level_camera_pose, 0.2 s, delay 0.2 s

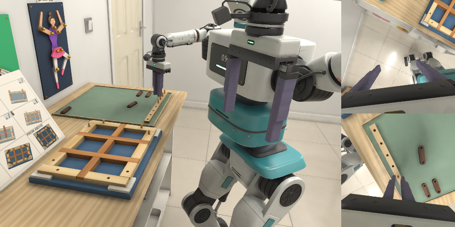R -50 462 1268, -1 100 -1, -70 0 72, 19. L 164 224 479, 0 100 0, -38 0 92, 128. Base. Camera 537, 1 41 91, 100 -3 0
R488616567499600499430500572019 L541556370500600500462500592128 B500500500

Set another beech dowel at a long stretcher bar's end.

R488618568500600500430500572019
